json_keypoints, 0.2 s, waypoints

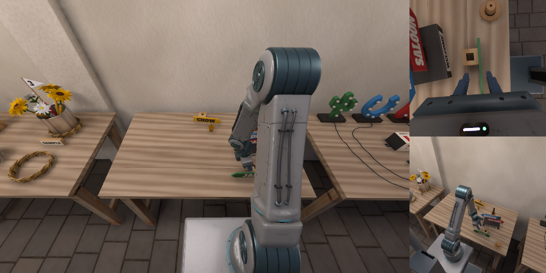R 429 -72 117, 4 -37 -93, -100 -4 -3, 40. Base. Camera 3 150 804, 66 0 -75, -1 -100 0
{"arm": {"points": [424.4, -27.5, 228.7, 459.1, -70.8, 118.2, 399.3, -73.4, 116.6]}, "base": [0.0, 0.0, 0.000]}

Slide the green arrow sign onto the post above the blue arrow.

{"arm": {"points": [423.0, -26.2, 210.8, 455.4, -71.8, 100.5, 395.5, -73.8, 100.0]}, "base": [-0.1, 0.0, -0.001]}
